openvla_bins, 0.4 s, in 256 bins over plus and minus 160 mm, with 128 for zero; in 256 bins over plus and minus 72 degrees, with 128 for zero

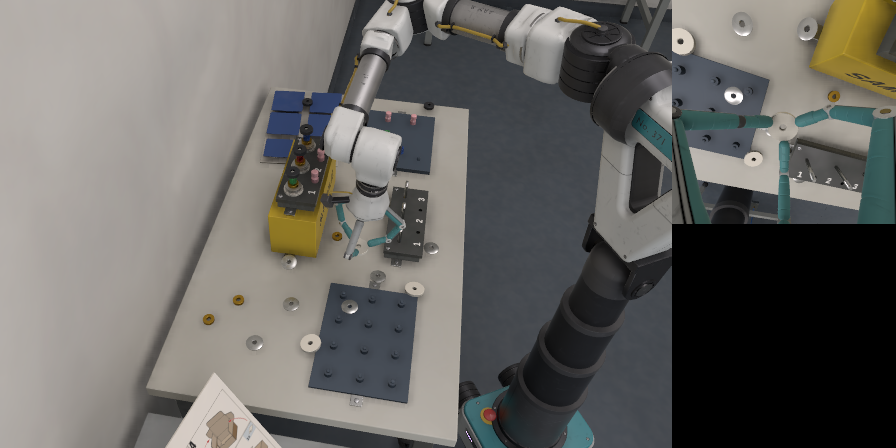R 46 60 1291, -10 64 76, 37 -69 62, 33, tips 0 -23 167, 20 11 167, -20 12 167. Base. Camera 1063, 2 -67 -74

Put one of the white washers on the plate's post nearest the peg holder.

180 101 150 123 146 142 27 128 128 128 128 128 128 128 128 128 128 128 128
